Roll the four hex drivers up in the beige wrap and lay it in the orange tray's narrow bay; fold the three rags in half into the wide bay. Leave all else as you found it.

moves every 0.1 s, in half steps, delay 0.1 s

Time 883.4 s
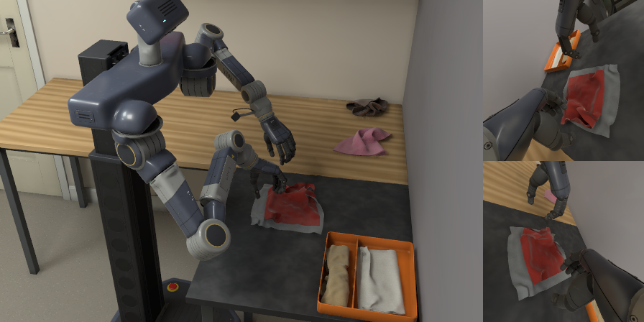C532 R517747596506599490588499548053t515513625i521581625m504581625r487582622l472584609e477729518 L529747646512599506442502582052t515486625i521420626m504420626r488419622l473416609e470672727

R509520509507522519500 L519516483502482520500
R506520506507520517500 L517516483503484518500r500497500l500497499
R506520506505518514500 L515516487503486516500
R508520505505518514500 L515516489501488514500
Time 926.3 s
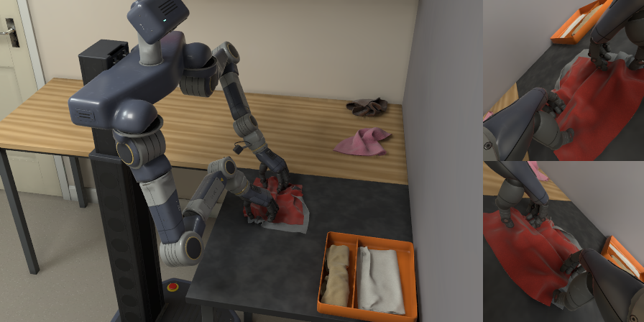C532 R512776603502600504599498514040t515522624i521575625m504579625r487573622l472575610e457743525 L524776643500600496414502550038t516478624i521426626m504423625r488428622l472426609e481687725

R500502498m500498500r500498500l500498500 L500500498m500501500r500502500l500502500
hold
R500502498 L500500498t499501500
R500502498
R502502498 L500500500
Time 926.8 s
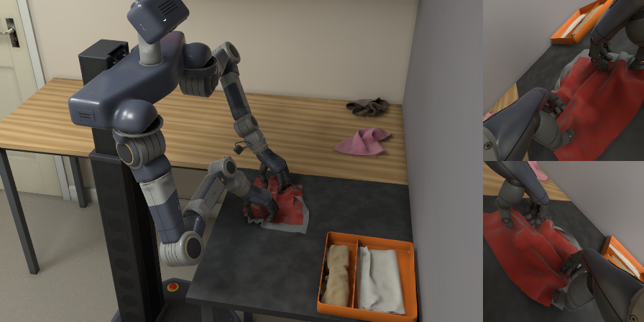C532 R512776603502600504599498514040t516521624i521574625m504577625r487571622l472573610e457743525 L524776643500600496414502550038t515479624i521427626m504425625r488430622l472429609e482687725

L500500500
hold
R500502498 L500500498
hold
R500502496 L500500498
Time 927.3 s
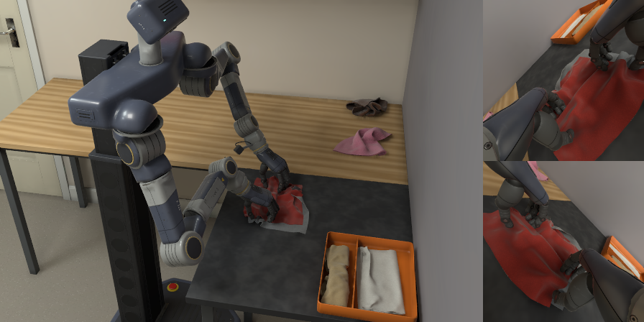C532 R512776603502600504599498514040t516520624i521574625m504576625r487571622l472573610e457743525 L524776643500600496414502550039t515479624i521427626m504425625r488430622l472429609e482687725

hold
R500502498t499500500
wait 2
Rt499500500m500501500 Lt500500501
Rt499492502i500507502m500507501r500508501l500507500 L500502500t500507502i500493501m500493501r500492501l500492501
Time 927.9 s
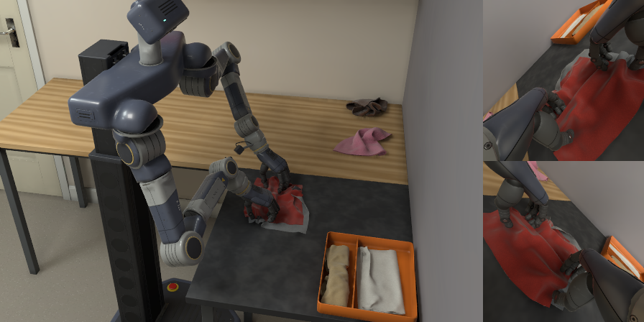C532 R513776603502600504599498513040t516520624i521574625m504576625r487571622l472573610e458743525 L525776643500600496414502550039t515480624i521427626m504425625r488430622l472429609e482687725

Rt499479502i500516502m500519502r500521501l500518498 Lt500521502i500479502m500480502r500482502l499479499
Rt500473500i500524500m500525501r500530500l499525495 Lt500530499i500475500m500475501r500475501l498473495
Rt500474497i500522498m500522499l501520495 Lt500528497i500479497m500479499l500480494
Rt500479495m500518497r500514498 Lt500520495m500488498r500482497l501489495
